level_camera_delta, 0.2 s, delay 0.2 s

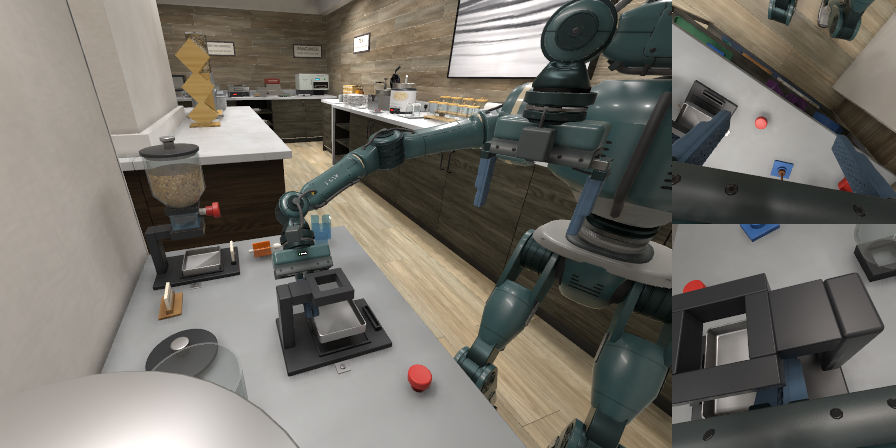R -44 398 436, 22 72 -66, -94 -1 -33, 2. L 263 166 384, 0 100 0, 66 0 -75, 110. Base. Camera 461, 0 44 90, 100 -1 0

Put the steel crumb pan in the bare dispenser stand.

R502509501491500502498 L500500500
